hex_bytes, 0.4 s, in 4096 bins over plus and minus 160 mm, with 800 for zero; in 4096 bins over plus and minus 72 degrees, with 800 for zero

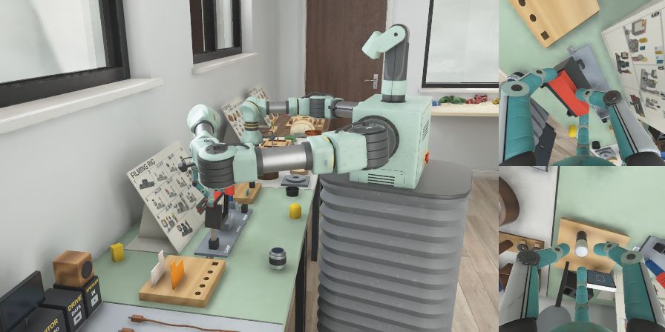R 0 539 1742, -1 100 0, -47 -1 -88, 43, tips 0 -30 147, 25 15 147, -25 14 147. L -138 482 1234, 0 100 -1, -98 0 22, 55, tips 0 -2 141, 47 -22 146, -47 -22 147. Base. Camera 670, -1 30 95, 100 2 0

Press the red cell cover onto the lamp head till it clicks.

8048007FD800800800B228008008008008008008008008007FE80080780080080092680085880E9597B48286AF7AC821800800800
